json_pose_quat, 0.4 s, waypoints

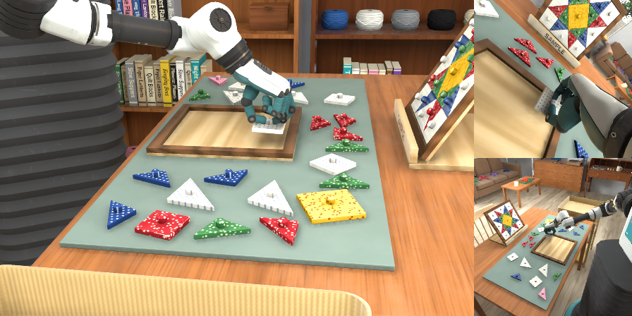R 380 -507 52, 0 0 -100, 91 -41 0, 3, tips 18 33 106, 18 57 108, 6 44 65, -10 42 58, -22 41 52. Base. Camera -15 -1432 414, 31 87 -39, 94 -34 -3
{"arm": {"position": [0.380, -0.507, 0.052], "rotation": [0.001, 0.841, 0.542, 0.000], "gripper": 0.003, "thumb": [0.018, 0.033, 0.106], "index": [0.018, 0.057, 0.108], "middle": [0.006, 0.044, 0.065], "ring": [-0.010, 0.042, 0.058], "little": [-0.022, 0.041, 0.052]}, "base": [0.000, 0.000, 0.000]}

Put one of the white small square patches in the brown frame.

{"arm": {"position": [0.370, -0.518, 0.050], "rotation": [0.000, 0.846, 0.533, -0.002], "gripper": 0.000, "thumb": [0.017, 0.034, 0.105], "index": [0.019, 0.053, 0.106], "middle": [0.006, 0.045, 0.065], "little": [-0.021, 0.041, 0.052]}}
